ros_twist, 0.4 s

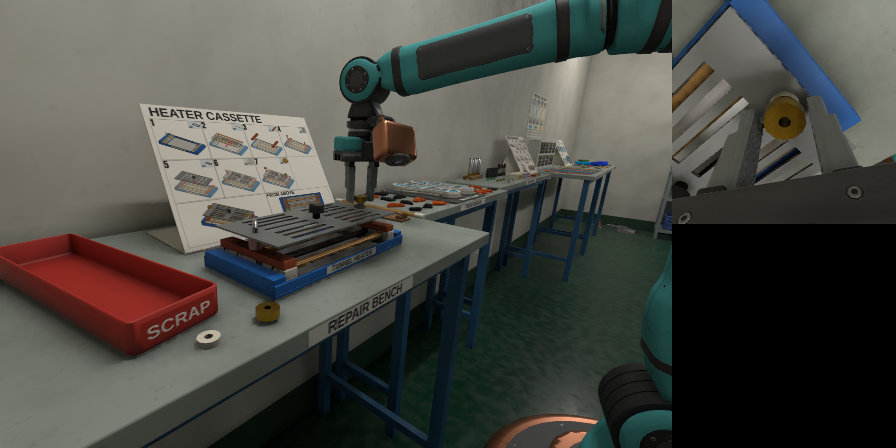R 490 342 97, 0 0 -100, -1 -100 0, 36. Camera -136 673 217, 89 -39 -25, -40 -92 3

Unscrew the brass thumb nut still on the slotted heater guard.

twist: {linear: {x: -0.001, y: -0.001, z: 0.000}, angular: {x: -0.01, y: 0.01, z: -2.02}}
gripper: {position: 0.036}
